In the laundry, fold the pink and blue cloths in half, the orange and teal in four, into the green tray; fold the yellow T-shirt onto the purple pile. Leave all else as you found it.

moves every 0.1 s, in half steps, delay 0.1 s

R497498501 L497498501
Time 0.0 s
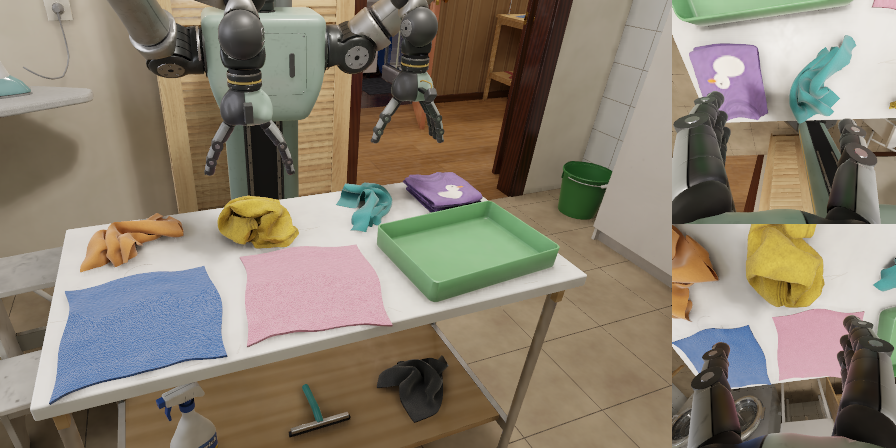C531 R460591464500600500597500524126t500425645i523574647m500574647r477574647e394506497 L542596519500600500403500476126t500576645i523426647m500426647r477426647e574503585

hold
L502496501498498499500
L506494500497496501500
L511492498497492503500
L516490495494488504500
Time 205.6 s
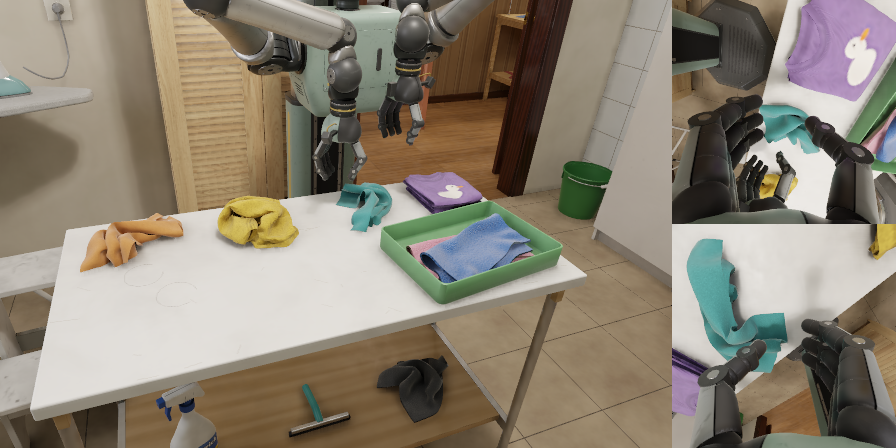C531 R505619519500600500406500533041t500470645i523528647m500528647r477528647e439520501 L542602539500600500556500417049t500534645i523467647m500468646r477468647e604503574

hold
hold
L500500500
hold
hold
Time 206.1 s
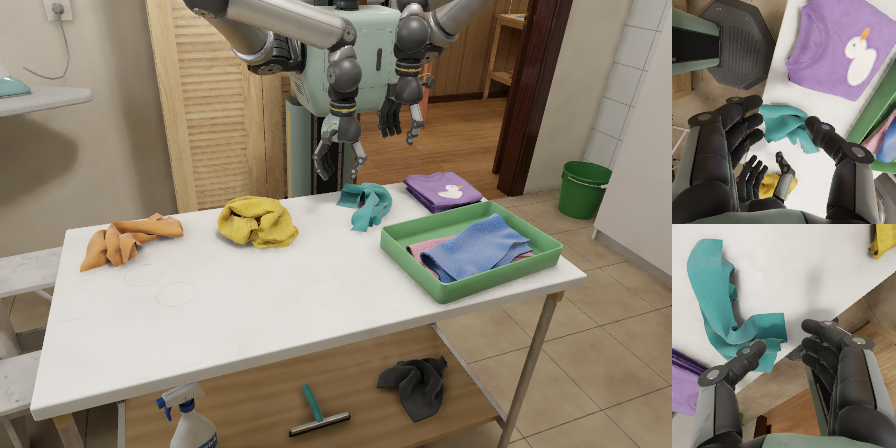C531 R505619519500600500406500533041t500470645i523528647m500528647r477528647e439520501 L542603539500600500556500417049t500534645i523467647m500468646r477468647e604503574

hold
R496512503500498500500t500501500i500499500m500499500r500499500
R491526504500496500500t500502500i500498500m500498500r500498500e501512494
R488538505500494500500t500503499r500498499e503518490
R491542504500494500500t500507498i500496499m500497499r500496499e508524486
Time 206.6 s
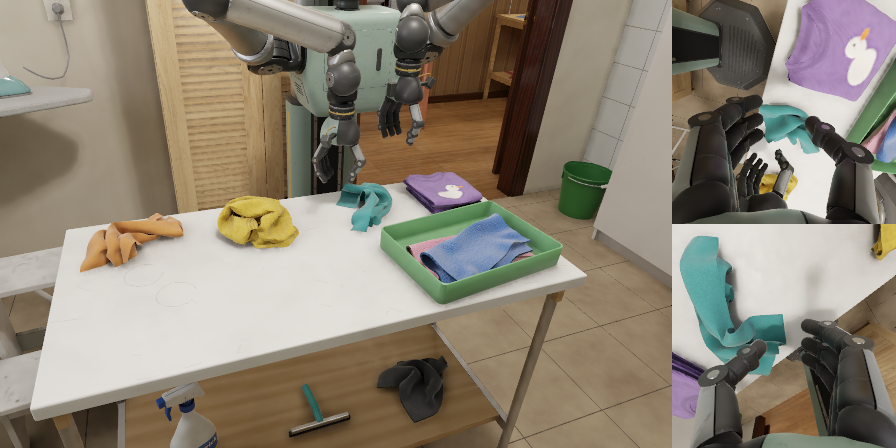C531 R504622519500600500405500532039t500471645i523528647m500528647r477528647e439521501 L542603539500600500556500417049t500534645i523467647m500468646r477468647e604503573

R496538503500494500500t500501500i500499500m500499500r500499500
R502530501t500503500i500498500m500498500r500498500
R507524499t500498501i500501500m500500501r500500501
R512520499
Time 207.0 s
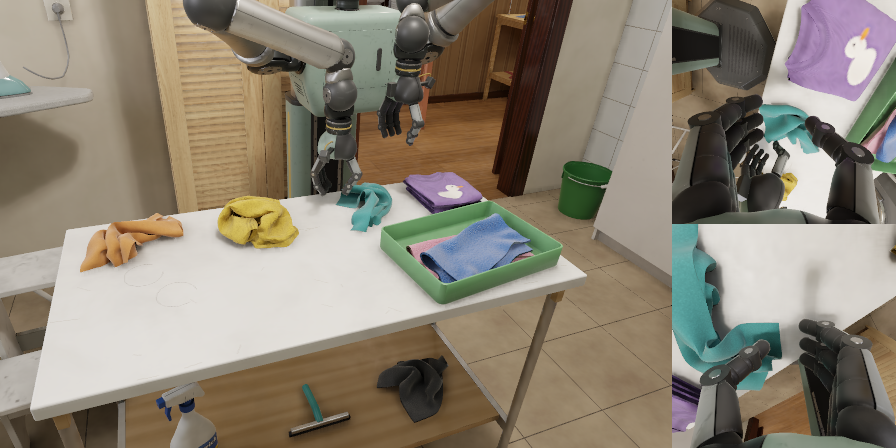C531 R503631519500600500404500528034t500474644i523525647m500526646r477525647e441526498 L542603539500600500556500417049t500534645i523467647m500468646r477468647e604503573

R513514498
R510510498t500499500r500500499
R506506501r500500499
R504504502i500499500
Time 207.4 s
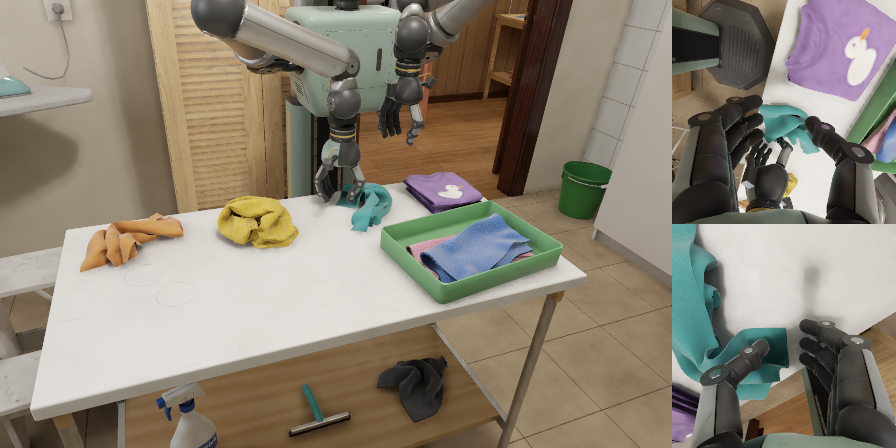C531 R505635518499600500404499528035t500473645i523526646m500526647r477525647e445529496 L542603539500600500556500417049t500534645i523467647m500468646r477468647e604503573

hold
hold
hold
R501500503
R501502503
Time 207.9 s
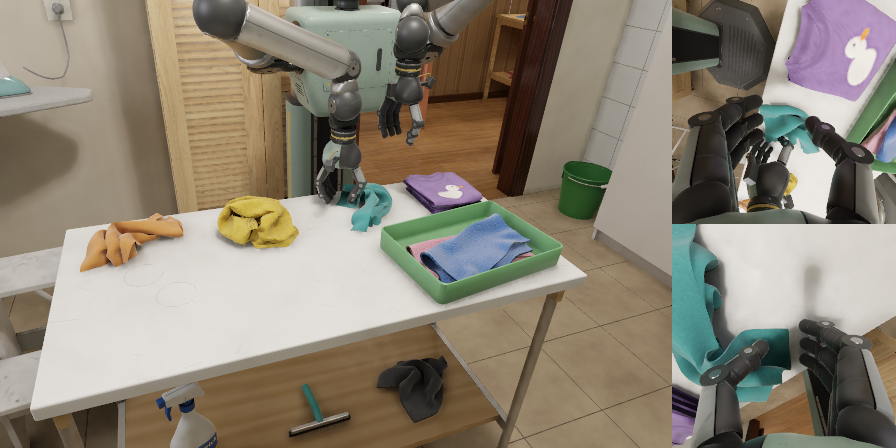C531 R505635518500600500404500528035t500473645i523525646m500526647r477525646e445529496 L542603539500600500556500417049t500534645i523467647m500468646r477468647e604503573

hold
R499502502
hold
hold
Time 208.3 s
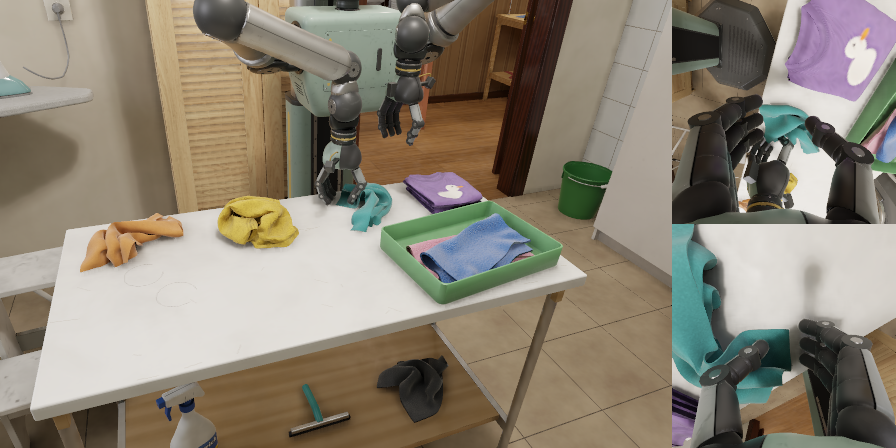C531 R506636518500600500404500528035t500473645i523525646m500526647r477525646e446530496 L542603539500600500556500417049t500534645i523467647m500468646r477468647e604503573

hold
R499502502
hold
R499504502500500500500m500500499
hold
Rm500499499
hold
Ri500501500
Rt500501500i500499500r500499500
Rt500502500
Rt500506499i500497500m500498500r500497500
Rt500511497i500495499m500495499r500495499
R499502502t500512497i500494499m500494499r500495499
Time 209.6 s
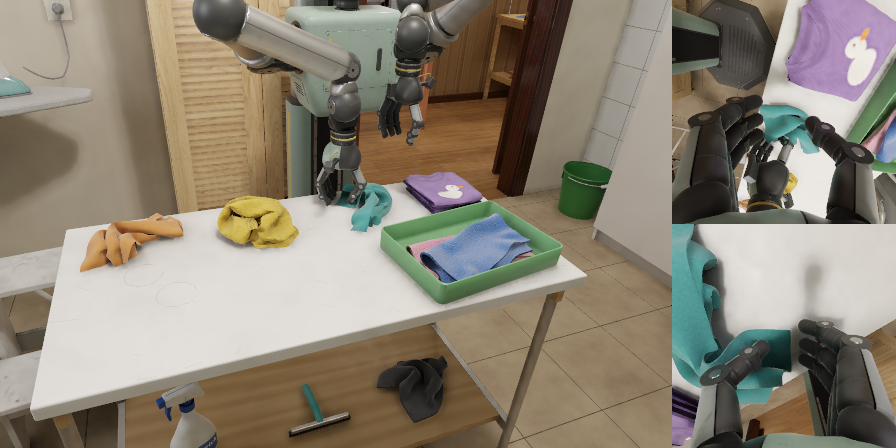C531 R506636518500600500404500528032t500475644i523524646m500524646r477524646e445530496 L542603539500600500556500417049t500534645i523467647m500468646r477468647e604503573

Rt500510497i500493499m500494499r500494499
Rt500495502i500501501m500501501r500501501
Rt500494503i500500501m500501501r500501501
Rt500497502r500501501
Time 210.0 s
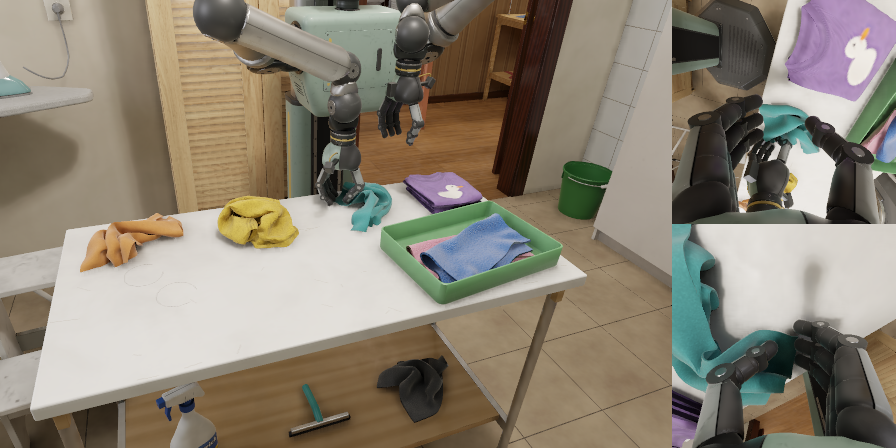C531 R505636518500600500404500528020t500482643i523520645m500520646r477519646e446530496 L542603539500600500556500417049t500534645i523467647m500468646r477468647e604503573

Rt500497502i500501501r500501501
Rm500500501r500501501
Rt500499501i500499500m500498500r500499500
Rt500503500r500498500
Rt500508498i500496499m500496499r500496499
Rt500510497i500494499m500495499r500494499
Rt500511496i500494498m500494498r500494498
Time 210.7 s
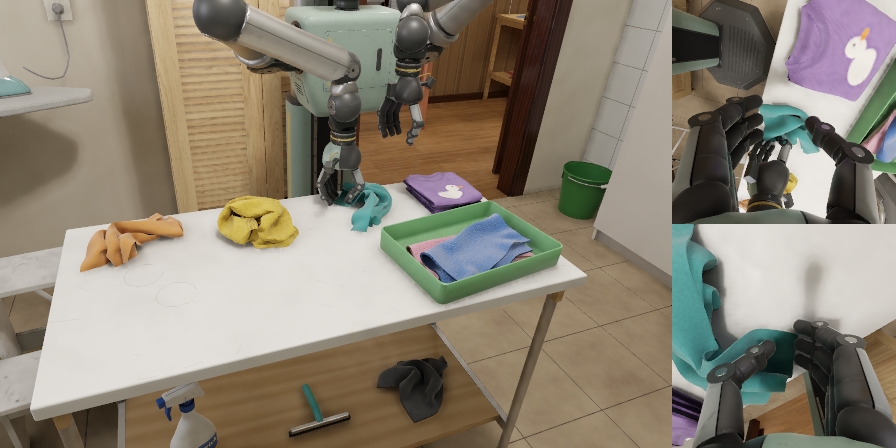C531 R506636518500600500404500528019t500482644i523519646m500519646r477518646e445530496 L542603539500600500556500417049t500534645i523467647m500468646r477468647e604503573

Rt500508497i500495499m500495499r500495499
Rt500506498i500496499m500496499r500496499
Ri500497500m500497500r500497500
Rt500503500i500497500m500497500r500497500
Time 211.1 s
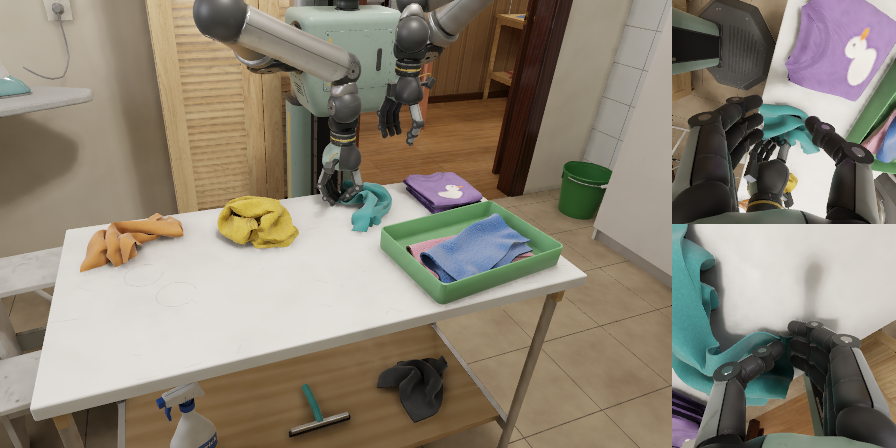C531 R505637518500600500404500528002t500493640i523512644m500513644r477512645e446530495 L542603539500600500556500417049t500534645i523467647m500468646r477468647e604503573

Rt500503500i500497500r500497500
Rm500497500
Rt500504499i500497500m500496499r500497499
hold
Ri500498500m500495499r500498500
Rt500505499r500498500
Ri500499500
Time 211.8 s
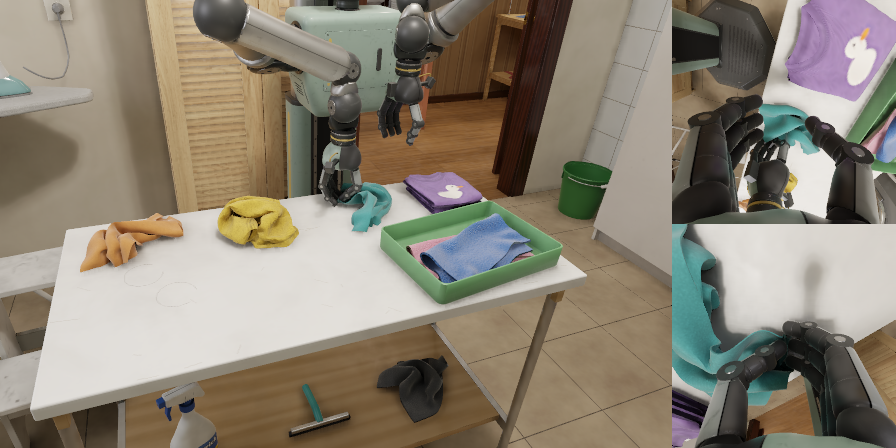C531 R506636518500600500404500528000t500494641i523508644m500512645r477507644e446530496 L542603539500600500556500417049t500534645i523467647m500468646r477468647e604503573

Rt500505498i500498500m500494499r500498500
Rt500506498
Rm500493498r500498500
Ri500499500
Ri500499500m500492498
Rt500507497r500498500
R499496502i500499500
R497488501i500499500
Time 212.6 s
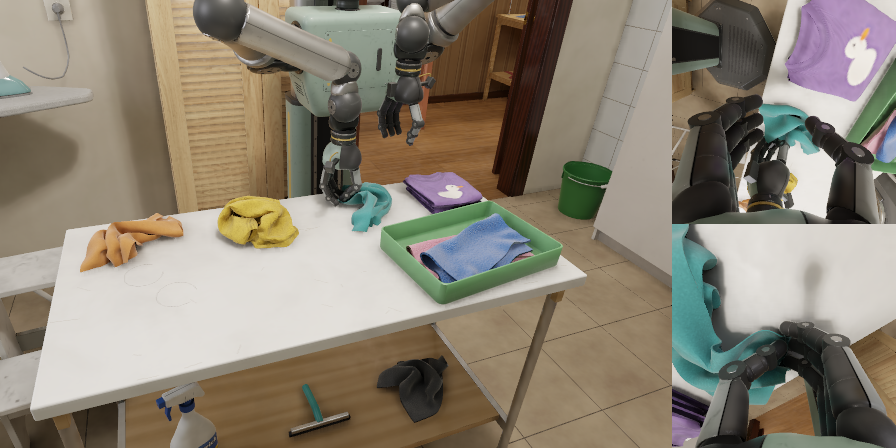C531 R506636518500600500404500528000t500495642i523505644m500513647r477504645e446530496 L542603539500600500556500417049t500534645i523467647m500468646r477468647e604503573

R495480502i500498500m500491497
R495476502r500499499
R496476500
R496478500r500499499
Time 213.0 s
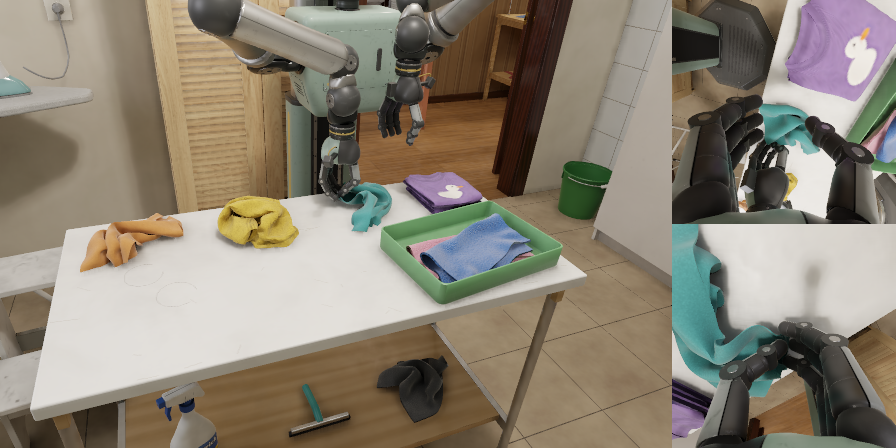C531 R505632518500600500404500528000t500495642i523503644m500513647r477503644e443528497 L542603539500600500556500417049t500534645i523467647m500468646r477468647e604503573

R496484500t500507497r500499500
hold
R501496503
Rt500508497m500490497
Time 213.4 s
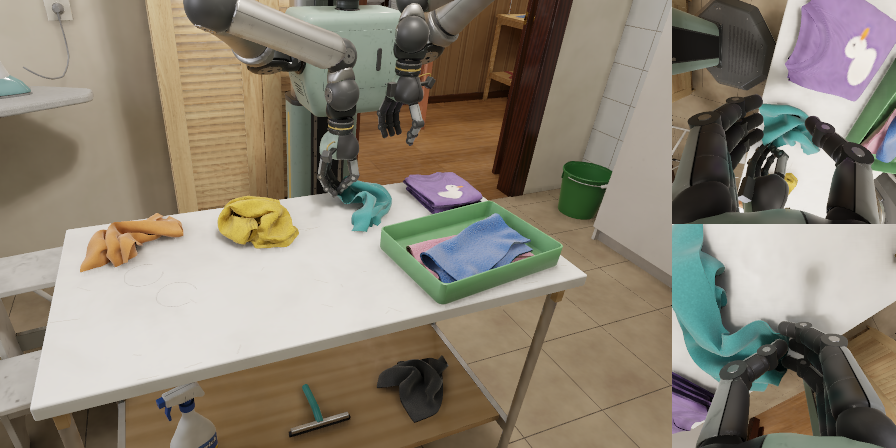C531 R504630518500600500404500528000t500495643i523503644m500513647r477503644e441526498 L542603539500600500556500417049t500534645i523467647m500468646r477468647e604503573

hold
hold
Rt500508496i500499500m500489497r500499500
R502500501
hold
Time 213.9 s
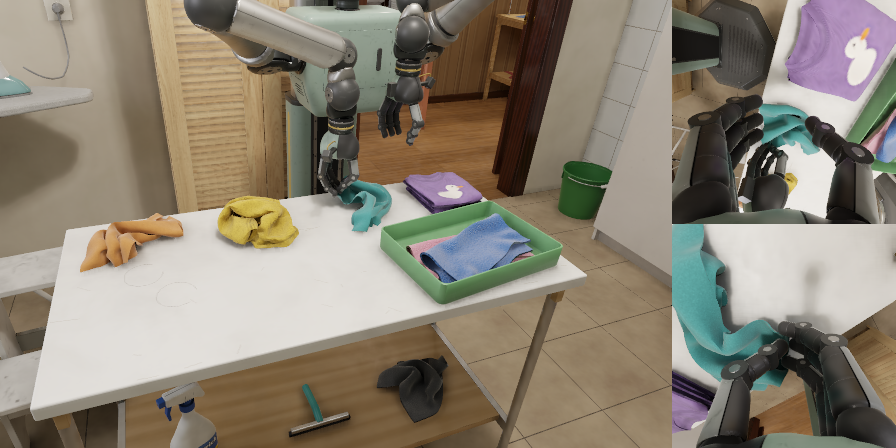C531 R504629518500600500404500528000t500496643i523502644m500513648r477502644e441526498 L542603539500600500556500417049t500534645i523467647m500468646r477468647e604503573

Rm500488496r500499500
Ri500499500
Rt500509496
Rr500499500
hold
hold
Ri500499500m500487496
hold
Rr500499499
Rt500509495
hold
Rm500487495
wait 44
R497498501
R491492495500506500500e488492505
